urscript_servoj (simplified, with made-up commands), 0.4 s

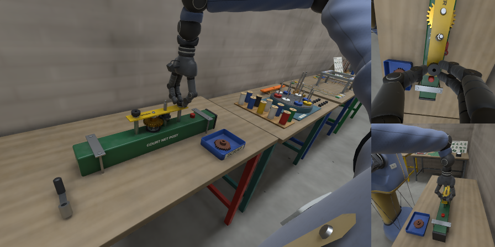R joints 125 44 -116 116 -79 22 153, 678 -250 181, 0 0 -100, 99 11 0, 21, tips 0 -22 176, 15 22 178, -15 21 177. Torso joints 562. Camera 152 163 472, 65 -56 -51, -60 -79 11
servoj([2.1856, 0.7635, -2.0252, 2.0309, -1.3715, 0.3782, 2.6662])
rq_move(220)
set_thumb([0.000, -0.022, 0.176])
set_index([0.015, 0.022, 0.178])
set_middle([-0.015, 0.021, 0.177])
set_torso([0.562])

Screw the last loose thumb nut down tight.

servoj([2.1770, 0.7693, -2.0099, 2.0341, -1.3817, 0.3689, 2.9035])
rq_move(216)
set_thumb([0.000, -0.024, 0.176])
set_index([0.015, 0.023, 0.178])
set_middle([-0.015, 0.022, 0.177])
